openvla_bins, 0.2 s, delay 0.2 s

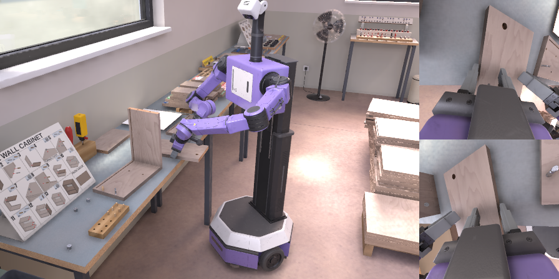R -128 9 1956, -55 82 15, 29 2 96, 47. L -170 60 1843, -30 53 79, 30 -74 61, 47. Base. Camera 1663, 1 -91 -42

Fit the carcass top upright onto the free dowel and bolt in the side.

128 111 121 128 128 128 120 128 111 120 128 128 128 147 128 128 128
